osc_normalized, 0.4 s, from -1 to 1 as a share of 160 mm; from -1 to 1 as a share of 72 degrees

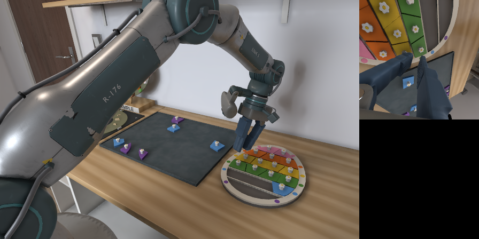R 542 321 68, -35 -6 -94, -92 -14 35, 16. Base. Camera 227 -283 496, 19 88 -43, 97 -24 -7

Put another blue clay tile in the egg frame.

[-0.133, 0.476, -0.053, 0.008, -0.002, 0.408, 0.64, 0.000, 0.000, 0.000]
